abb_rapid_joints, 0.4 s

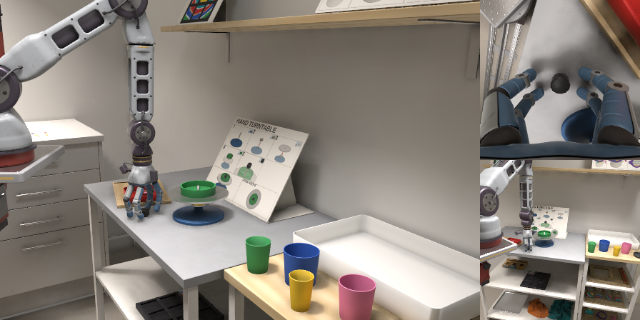R joints -19 51 131 1 -2 -41, 552 121 21, 0 0 -100, 52 85 0, 64, tips 18 -44 146, 18 37 147, -18 37 146, -18 -36 147. Torso joints 551. Base. Camera 779 -1285 523, 5 97 -24, 100 -5 1
MoveAbsJ [-18.6,50.8,131.4,0.9,-2.0,-40.8], vmax, fine, tool0;
g_MoveTo 64.3;
Set_thumb [18.5,-43.7,146.4];
Set_index [18.4,36.6,146.8];
Set_middle [-18.4,36.5,146.4];
Set_ring [-18.4,-36.5,146.7];
Set_torso [551.2];
Set_base [0.0,0.0,0.0];

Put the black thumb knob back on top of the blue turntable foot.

MoveAbsJ [-18.6,50.7,131.4,0.9,-2.0,-40.8], vmax, fine, tool0;
g_MoveTo 38.8;
Set_thumb [18.5,-28.4,146.4];
Set_index [18.4,25.1,146.8];
Set_middle [-18.4,24.5,146.4];
Set_ring [-18.4,-24.4,146.7];
